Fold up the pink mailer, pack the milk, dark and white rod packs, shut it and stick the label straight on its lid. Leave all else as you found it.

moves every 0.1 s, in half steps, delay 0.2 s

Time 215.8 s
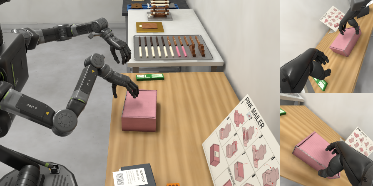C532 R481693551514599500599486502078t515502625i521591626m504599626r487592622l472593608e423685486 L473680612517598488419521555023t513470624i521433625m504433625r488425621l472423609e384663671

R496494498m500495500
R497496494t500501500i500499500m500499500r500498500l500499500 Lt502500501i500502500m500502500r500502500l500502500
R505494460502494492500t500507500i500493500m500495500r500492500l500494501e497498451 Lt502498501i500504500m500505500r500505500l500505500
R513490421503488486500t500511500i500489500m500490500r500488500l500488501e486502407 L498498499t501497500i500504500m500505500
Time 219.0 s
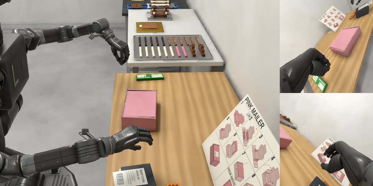C532 R499681452560573533564432535026t515526625i521567626m504568626r487568622l473570609e378679423 L475679609517598488421520558000t514458623i521448626m504450625r488449622l472447609e390663672

B500530434
B500529436
B500524445
B500518459
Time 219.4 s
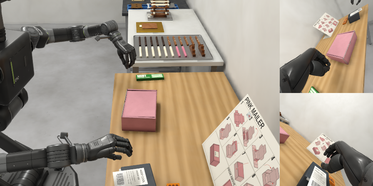C532 R479681437565573522569432524026t515526625i521567626m504568626r487568622l473570609e355679430 L484679596514598485433521571000t514458623i522448625m504450625r488449622l472447609e413663673

B500510477
hold
hold
hold
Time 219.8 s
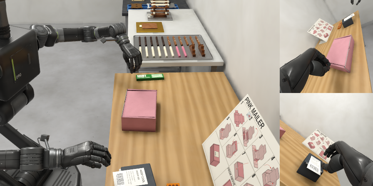C532 R467681430567573515571432516026t515526625i521567626m504568626r487568622l473570609e345679435 L489680588512598484440521578000t514458623i522448625m504450625r488449622l472447609e423663672

hold
hold
hold
hold
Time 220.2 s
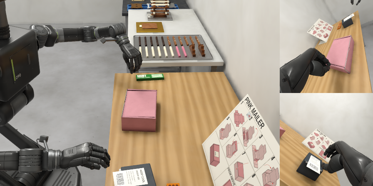C532 R467681430567573515571432516026t515526625i521567626m504568626r487568622l473570609e345679434 L488679587513598484440521577000t514458623i522448625m504450625r488449622l472447609e422663672

hold
R497528501
R497552501
R499550502
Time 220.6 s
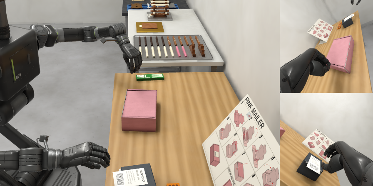C532 R467681430567573515571432516026t515526625i521567626m504568626r487568622l473570609e345679435 L488679588513598484440521577000t514458623i522448625m504450625r488449622l472447609e422663672

Lt501496500i499503499
hold
hold
hold
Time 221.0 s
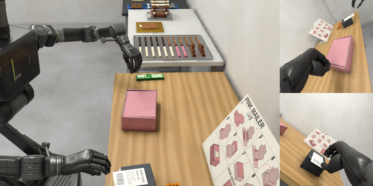C532 R467689430567573515571431516026t515526625i521567626m504568626r487568622l473570609e345683437 L488679588513598484440521577000t514458624i522448626m504450625r488449622l472447609e422663672

Lt501498499
Li500503499
R499496502
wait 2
R504520505503502490500
R509544505504504480500
